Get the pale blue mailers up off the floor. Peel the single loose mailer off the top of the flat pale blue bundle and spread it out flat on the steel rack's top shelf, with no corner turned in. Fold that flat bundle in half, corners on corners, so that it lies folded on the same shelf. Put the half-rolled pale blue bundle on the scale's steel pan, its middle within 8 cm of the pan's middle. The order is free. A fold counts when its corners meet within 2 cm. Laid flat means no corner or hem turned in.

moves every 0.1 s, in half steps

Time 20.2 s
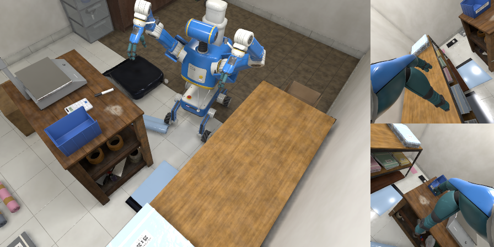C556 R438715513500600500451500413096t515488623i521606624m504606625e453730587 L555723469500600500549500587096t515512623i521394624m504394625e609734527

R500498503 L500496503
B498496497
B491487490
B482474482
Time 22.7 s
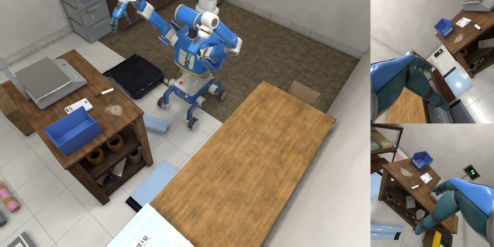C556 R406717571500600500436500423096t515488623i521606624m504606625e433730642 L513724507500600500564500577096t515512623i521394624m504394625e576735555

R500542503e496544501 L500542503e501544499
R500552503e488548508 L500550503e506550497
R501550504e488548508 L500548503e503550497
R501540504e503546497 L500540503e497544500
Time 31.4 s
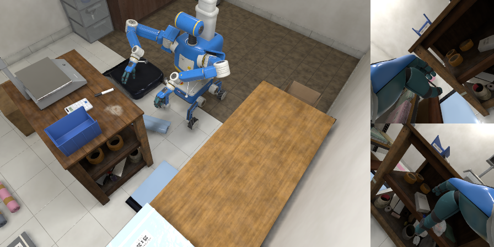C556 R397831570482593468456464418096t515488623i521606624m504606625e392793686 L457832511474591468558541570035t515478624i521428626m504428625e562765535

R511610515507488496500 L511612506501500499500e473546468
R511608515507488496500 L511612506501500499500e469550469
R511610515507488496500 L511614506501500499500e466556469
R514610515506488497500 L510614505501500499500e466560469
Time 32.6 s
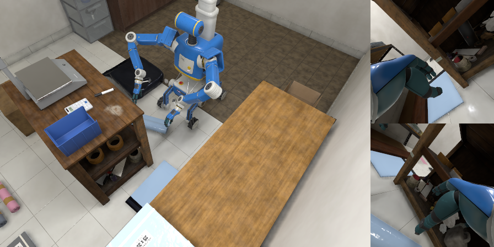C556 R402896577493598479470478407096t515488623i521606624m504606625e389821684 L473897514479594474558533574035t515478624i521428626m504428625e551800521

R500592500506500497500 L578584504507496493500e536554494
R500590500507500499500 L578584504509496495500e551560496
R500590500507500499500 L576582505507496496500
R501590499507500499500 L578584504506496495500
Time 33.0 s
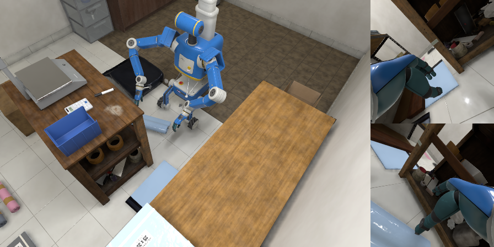C556 R402915577495599484470483406096t515488623i521606624m504606625e390832679 L488915515483596478558527577035t515478624i521428626m504428625e560812520

R500590500506500497500 L575582504506498495500
R500588500506500497500 L576582503509496495500e546554509
R500590500507500499500 L578584504509496495500
R501590499507500499500e517550468 L576582503506496495500
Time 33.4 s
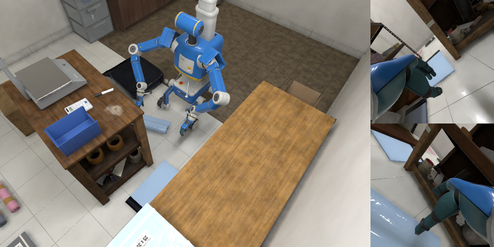C556 R402933577496599489470488405096t515488623i521606624m504606625e393843675 L503932516488598483557521580035t515478624i521428626m504428625e568822522

R501578499506500497500 L566570504506498495500
R500560500504500499500 L552556503504498496500
R501532501 L530530502
hold
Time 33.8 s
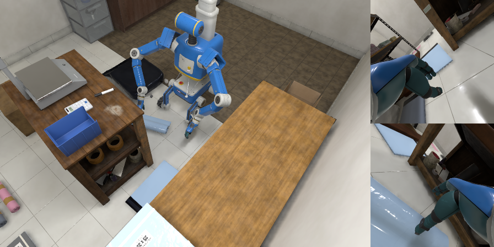C556 R403944577497600492470491405096t515488623i521606624m504606625e396850671 L512942517490598485556518581035t515478625i521428626m504428625e572829524

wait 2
R499498501 L500498500
Le511504503
Le534518512
Le559526522
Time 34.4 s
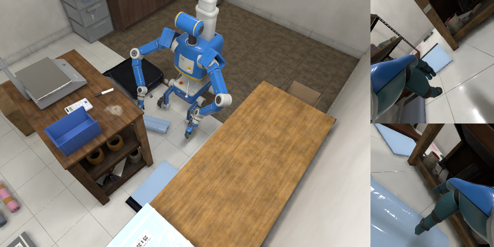C556 R402944577497600492470491405096t515488623i521606624m504606625e396850671 L512942517490598485556518581035t515478624i521428626m504428625e574830524

Le563536529
Le560538532
Le555538533
Le553538536
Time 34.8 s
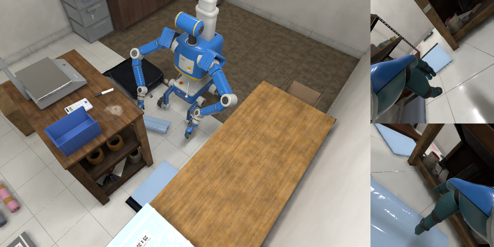C556 R402944577497600492470491405096t515488623i521606624m504606625e396850671 L512942517490598485556518581035t515478624i521428626m504428625e586837530

L500496500501500501500e548538537
Le545540540
L500498500e542542542
Le538546547
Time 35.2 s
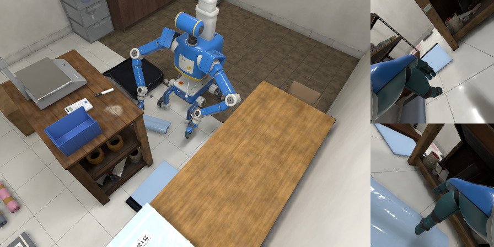C556 R402944577497600492470491405096t515488623i521606624m504606625e396850671 L512942517490599486556517581035t515478624i521428626m504428625e596845538

Le535546549
Le532548552
Le531550556
Le528552559
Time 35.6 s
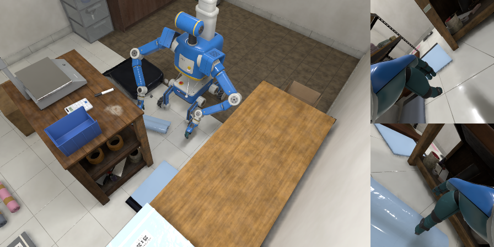C556 R402944577497600492470491405096t515488623i521606624m504606625e396850671 L512942517490599486556517581035t515478624i521428626m504428625e602854548

Le522554562
Le516556567
Le512558571
Le506558574
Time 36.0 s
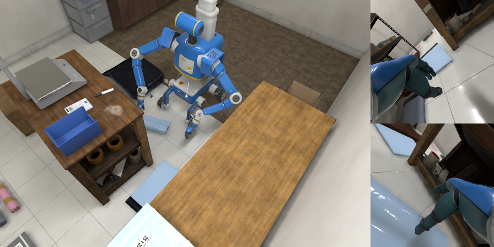C556 R402944577497600492470491405096t515488623i521606624m504606625e396850671 L512942517490599486556517581035t515478624i521428626m504428625e606865561

Le497558576
Le492558579
Le485556580
Le479552574
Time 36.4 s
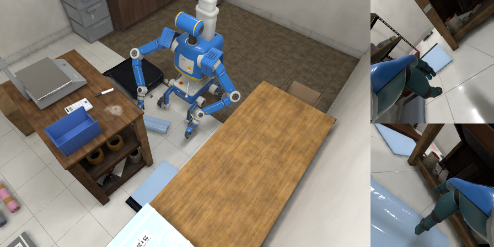C556 R402944577497600492470491405096t515488623i521606624m504606625e396850671 L512942517490599486556517581035t515478624i521428626m504428625e605876576

hold
hold
hold
hold
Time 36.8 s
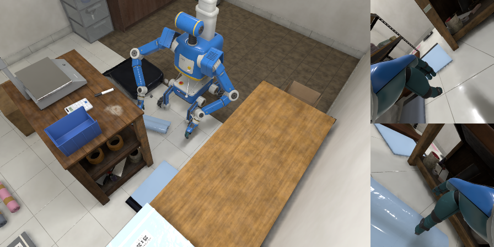C556 R402944577497600492470491405096t515488623i521606624m504606625e396850671 L512942517490598486556517581035t515478625i521428626m504428625e603879581

R503524497503500500500
R507556496504502499500
R512590495507502496500
R509602495507500496500
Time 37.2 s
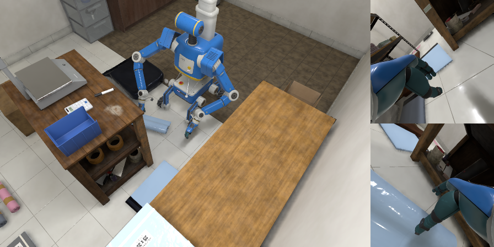C556 R404957576499600495469495405096t515488623i521606624m504606625e399856667 L512942517490598486556517581035t515478624i521428626m504428625e603879581

R510606496507500499500
R506600497506500500500e551560455
R504590499e552552457
R500576500503500500500e550544459
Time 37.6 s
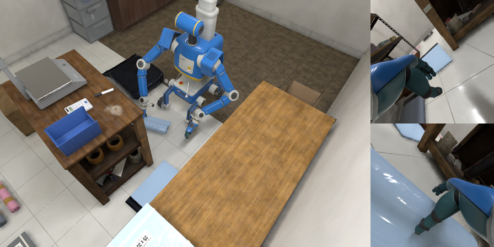C556 R405977576500600499470499405096t515488623i521606624m504606625e409868658 L512942517490599486556517581035t515478624i521428626m504428625e603879581

R501560501
R500544500501500499500
R500524500
hold
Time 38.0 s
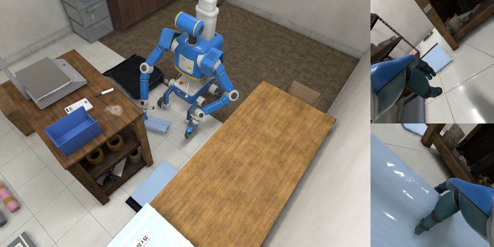C556 R405985576501600500470500405096t515488623i521606624m504606625e417874653 L512942517490598486556517581035t515478624i521428626m504428625e603879581

hold
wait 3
R499498499
hold
hold
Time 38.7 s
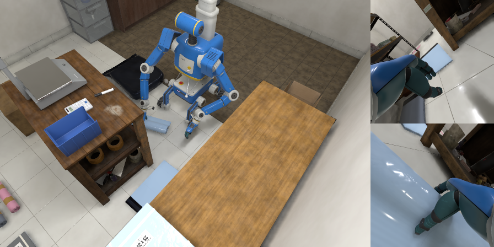C556 R405985576500600500470500405096t515488623i521606624m504606625e417874652 L512942517490598486556517581035t515478624i521428626m504428625e603879581

hold
Rt500511501i500489501m500488500
hold
Rt500513501i500487500m500488500
Rt500514500i500488500m500488500
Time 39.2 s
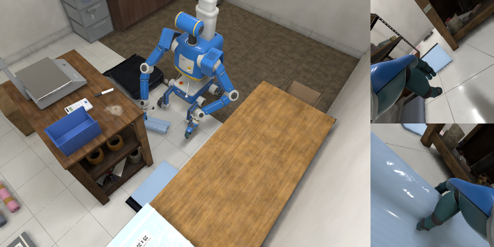C556 R405985576500600500470500405085t515495624i521596625m504596625e417874652 L512942517490598486556517581035t515478624i521428626m504428625e603879581

Rt500502500i500487500m500488500
Ri500500501m500488500
Rt500510501i500495501m500499500
Rt500524501i500488500m500496500
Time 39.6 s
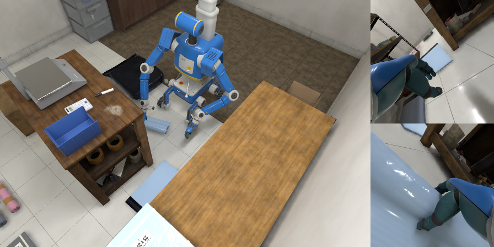C556 R405985576500600500470500405079t515497624i521591626m504591626e417874652 L512942517490598486556517581035t515478624i521428626m504428625e603879581

Rt501536499i500479499m500491499
Rt502537498i500478499m500489499
Rt502533496i499480498m500490499
Rt502531494i499481497m500490498
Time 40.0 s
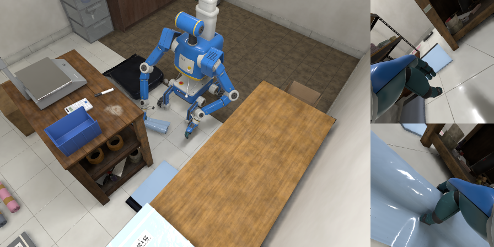C556 R405984576500600500470500405054t515512625i521580625m504583625e416873653 L512942517490598486556517581035t515478625i521428626m504428625e603879581

Rt502531493i499480496m500490498
Rt502530493i500480496m500489498
Rt502530493i500480496m500489499
Rt502530493i500479496m500489499
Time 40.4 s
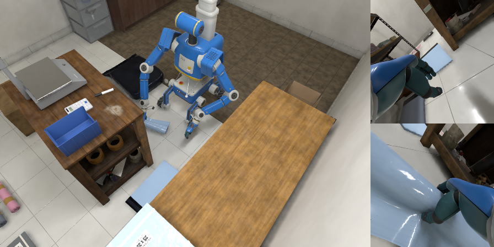C556 R405984575500600500470500405045t515517624i521577625m504579624e416873652 L512942517490598486556517581035t515478625i521428626m504428625e603879581

Rt502530493m500489499
Ri499479496m500489498
Rt502531492m500489498
Ri500479495
Ri500479495m501489498
Rt503532492
hold
Rm500489498
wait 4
Ri499479495
Rt502533491
hold
Ri500479495
hold
R500500503
R501476504499500501500m501489498
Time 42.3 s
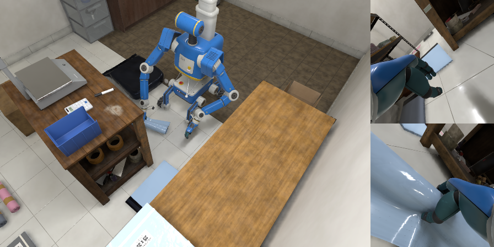C556 R405984575500600500469500405043t515517624i521574625m504576625e416873652 L512942517490598486556517581035t515478624i521428626m504428625e603879581

R501446504
R501410501496500501500i499478494m500488497
R499380496491500503500t503534490i499478494m500488497
R500354497491500503500m500488497
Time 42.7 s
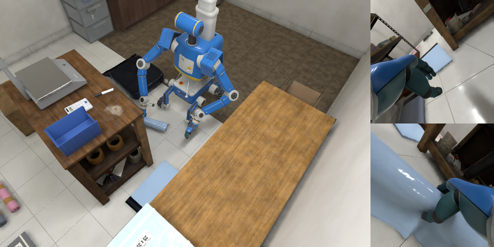C556 R405971576499600498469497405042t515517625i521573625m504575625e407867661 L512942517490599486556517581035t515478624i521428626m504428625e603879581

R500352500491500503500e438422542
R500358500493498501500e448424535
R501368501493500501500e459430530
R503368500493502501500e467434526
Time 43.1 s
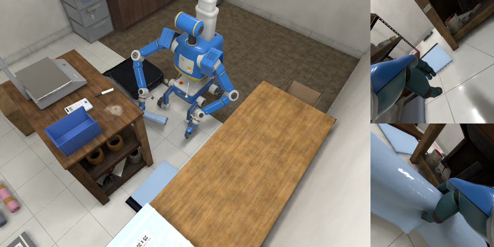C556 R405946576497600493469493405042t515517625i521573625m504575626e397852670 L512942517490599486556517581035t515478624i521428626m504428625e603879581

R504368499493506501500i500478494e471432522
R504368499494506503500m500488496e474432519
R506370500494506503500e478434518
R506370500493506504500e482436516
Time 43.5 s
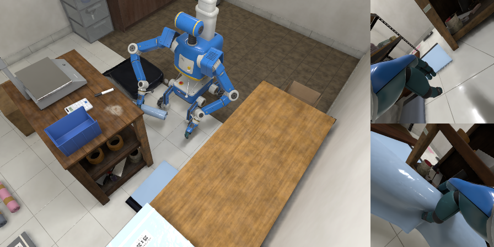C556 R406922576495599489466488407042t514517624i522573626m504575626e392839675 L512942517490599486556517581035t515478624i521428626m504428625e603879581

R506370500493508504500e485436516
R506370500494508503500e485428516
R506368500493508501500e490430515
R504368499493508501500e492430512
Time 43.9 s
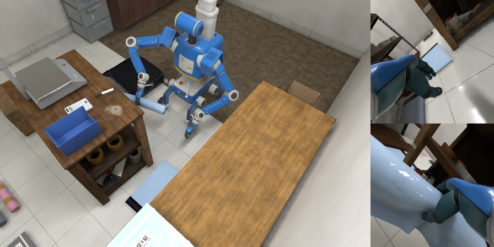C556 R406899576493599485462484409041t513517624i522573626m504575625e389827679 L512942517490599486556517581035t515478625i521428626m504428625e603879581

R506370500493508504500e495436513
R506370500493508504500e497436511
R507372502494508503500e500436511
R506370500494508503500 L503496500
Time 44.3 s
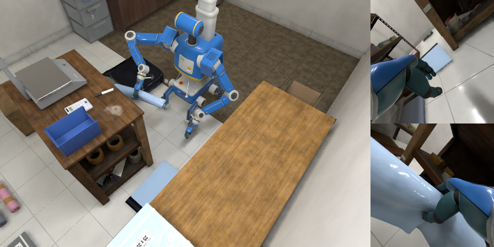C556 R407876576491598482457479412041t513517624i522573626m504575625e389814681 L512942517490599486556517581035t515478624i521428626m504428625e603880581

R507368499494506503500
R506370500493508504500
R507370502494510503500
R507370502496516501500m500487497
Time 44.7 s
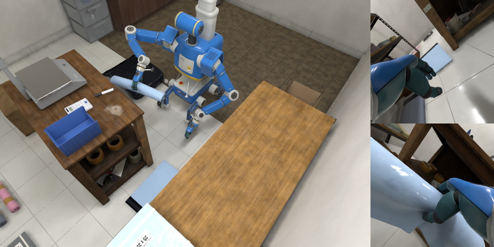C556 R408852575488597479453475415041t512517624i522572626m504575625e389804683 L512942517490599486556517581035t515478624i521428626m504428625e603879582

R508368500499522501500e505446479
R507370499499524501500t506535490e507446469
R507370499500526500500i498478493e507448463
R507368499500526500500e508448459
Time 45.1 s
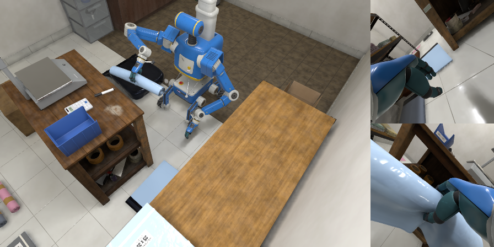C556 R409829575485597480441475423041t509517624i522572626m505575626e390794678 L512942517490599486556517581035t515478624i521428626m504428625e603879581

R508368500500526500500e511446457
R508368500499524501500m500487496e516444455
R508368500500524500500e517444454
R508368500500526500500e522444450
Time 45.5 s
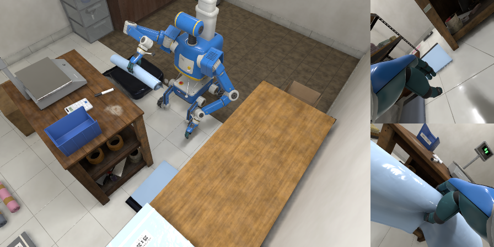C556 R410806575482597482430474433040t508517624i522572626m505574626e393784670 L513942517490599486556517581035t515478624i521428626m504428625e603879582

R508368500501526501500e526442449
R508372500501526501500e531438454
R508370500500524500500e544422465
R510370502500526500500e554410479
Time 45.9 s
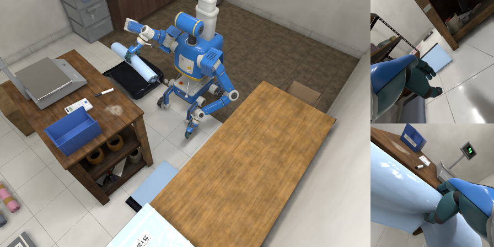C556 R410783574479597486420475445040t507518624i522571625m505574626e399772661 L512942517490599486556517581035t515478624i521428626m504428625e603879581

R510370502499526501500e567404487
R510384502499522501500m499487496e565414491
R506406503500518500500e558432495
R504440504500512500500e538458497
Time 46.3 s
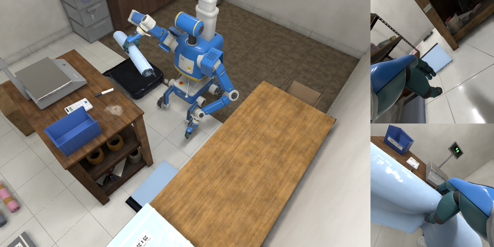C556 R411762574477597489413475457040t506518624i522571625m505574626e411755659 L513942517490599486556517581035t515478624i521428626m504428625e603879581

R504470504e517484498
Re504496499
hold
hold
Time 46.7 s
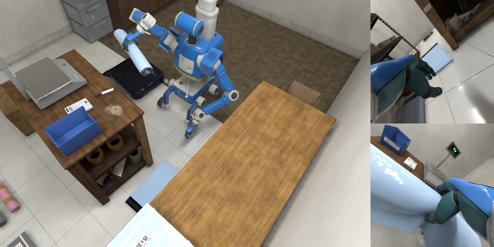C556 R411760574477597489412475459040t506518624i522571625m505574626e413753659 L513942517490599486556517581035t515478624i521428626m504428625e603879581

hold
hold
R505486506
hold
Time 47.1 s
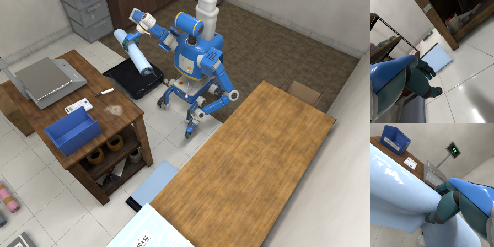C556 R411760574477597489412474459040t506518624i522571625m505574626e413753660 L513942517490599486556517581035t515478624i521428626m504428625e603879581

R505486506500504500500
hold
hold
hold
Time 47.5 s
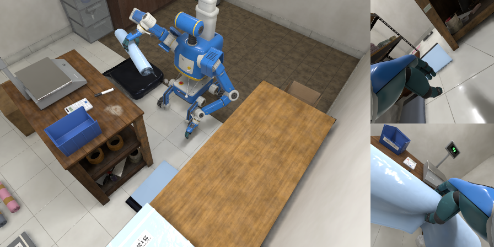C556 R412760574477597489412474460040t505518624i522571625m505574626e413753659 L513942517490599486556517581035t515478624i521428626m504428625e603879581

hold
R504482504 L500492500
R504472504e506482500 L500482500e497490506
R504456504e504464502 L500466500e496474507
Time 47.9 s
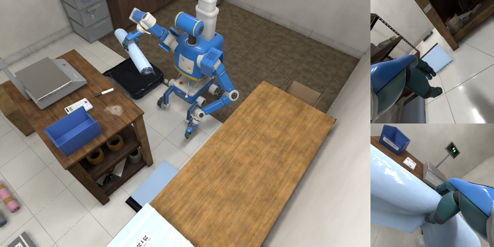C556 R412759574477597490412474459040t505518624i522571625m505574626e413752659 L512941517490599486556517581035t515478624i521428626m504428625e603879582

R504442507e504452499 L500450503e497458503
R505430506e506448495 L501440501e503452497
R504432504e506450495 L501440501e503452497
R504438502e504450496 L500446500e500454497
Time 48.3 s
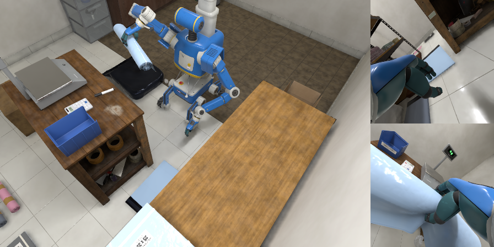C556 R412748574477597489412474460040t505518624i522571625m505574626e414743659 L513930517490599486556517581035t515478624i521428626m504428625e603870582

R504442504e503452497 L500450500e499454499
R504442504e503452497 L500452500e499456499
R504442504e503452497 L500452500e499456499
R504444504e503454497 L501454501e497456500
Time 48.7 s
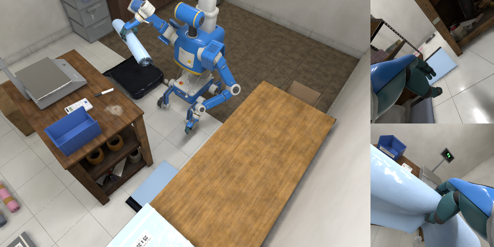C556 R412739574477597489412474460040t505518624i522571625m505574626e414734659 L512922517490599486556517581035t515478624i521428626m504428625e603861582

R504446504e500454497 L501454501e497456500
R504454504e499456499 L501462501e496458501
R504468504e496472501 L501476501e496472501
Re497490500 Le496490501
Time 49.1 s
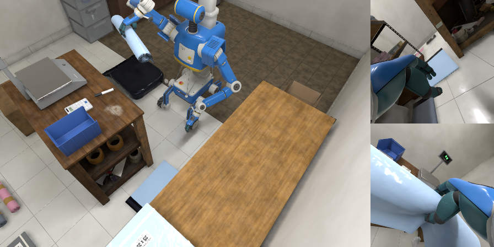C556 R412732574476597489412474460040t505518624i522571625m505574626e413726660 L512915517490599486556517581035t515478624i521428626m504428625e603853582

R501488504501502499500
L500496500
hold
hold
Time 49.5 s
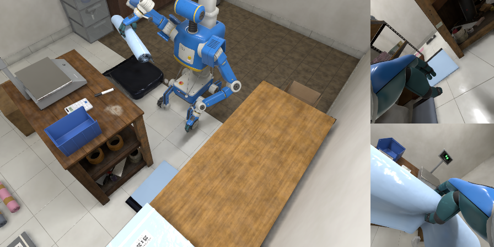C556 R411733574477597490412475459040t506518624i522571625m505574626e413726660 L512915517490599486556517581035t515478624i521428626m504428625e603853582

hold
B504499501
B513496503
B525493507
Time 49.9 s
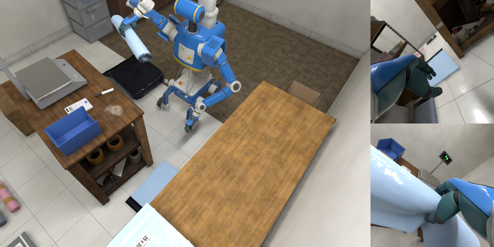C556 R411732573476597490412474459040t506518624i522571625m505574626e411726658 L511915515490598486556518581035t515478624i521428626m504428625e601853581

R497492500 B536490510
B545488512
B553486514
Rt511535490 B560485516
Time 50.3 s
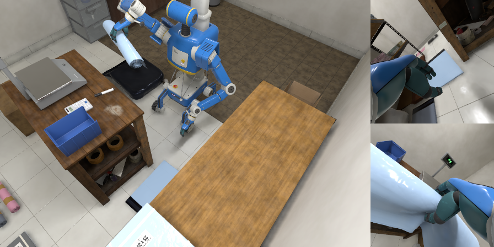C556 R398732559477597489414474456040t506518624i522571625m504574626e397726643 L501915504490598486553517583035t515478624i521428626m504428625e589853573

Ri499479494 B565484517
B568483518
B568482519
Rm500487496 B565483518
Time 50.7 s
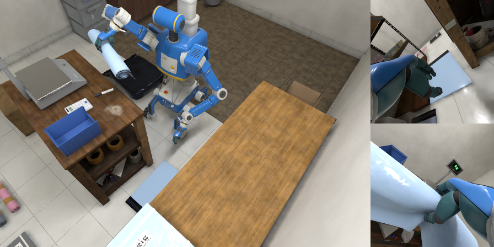C556 R380733535478597488416475452040t508517624i522571626m504574626e375726620 L486915487491599485549517586035t515478624i521428626m504428625e570853560

Rt509536490 B564484517
B558486515
B550487513
B541489511
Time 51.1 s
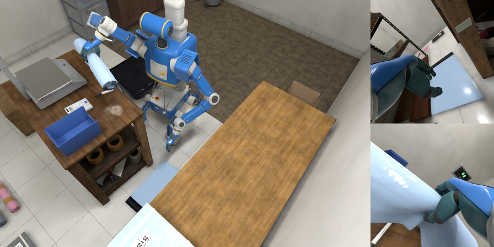C556 R365733514478597487418475449040t509517624i522571626m505574626e357726599 L473915470492599485545517588035t515478624i521428626m504428625e554853547

B531492508
B520495505
hold
hold
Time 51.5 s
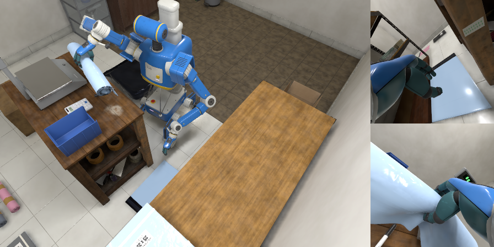C556 R360733506479597487419475447040t509517624i522571626m505574626e350726590 L469915464492599485543517588035t515478624i521428626m504428625e548853542

hold
hold
hold
hold
